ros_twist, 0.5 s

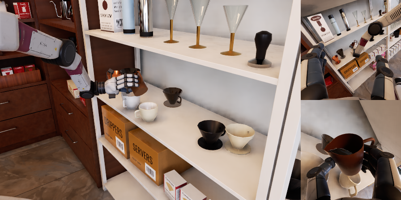R 647 -463 146, 22 -97 6, -68 -11 73, 59, tips 0 -43 145, 23 33 147, 0 34 147, -23 36 146. L 460 119 404, 30 -95 -8, -88 -24 -41, 126, tips 0 76 145, 23 -74 147, 0 -74 147, -23 -74 147. Camera -433 -729 535, 91 17 -39, 17 -99 -2

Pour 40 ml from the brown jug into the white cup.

right_twist: {linear: {x: 0.001, y: 0.002, z: 0.012}, angular: {x: -0.17, y: 0.16, z: 0.00}}
right_gripper: {position: 0.045}
right_thumb: {thumb_x: 0.000, thumb_y: 0.000, thumb_z: 0.000}
right_index: {index_x: 0.000, index_y: 0.000, index_z: 0.000}
right_middle: {middle_x: 0.000, middle_y: 0.000, middle_z: 0.000}
right_ring: {ring_x: 0.000, ring_y: 0.000, ring_z: 0.000}
left_twist: {linear: {x: 0.000, y: 0.000, z: 0.000}, angular: {x: 0.00, y: 0.00, z: 0.00}}
left_gripper: {position: 0.126}
left_thumb: {thumb_x: 0.000, thumb_y: 0.000, thumb_z: 0.000}
left_index: {index_x: 0.000, index_y: 0.000, index_z: 0.000}
left_middle: {middle_x: 0.000, middle_y: 0.000, middle_z: 0.000}
left_ring: {ring_x: 0.000, ring_y: 0.000, ring_z: 0.000}
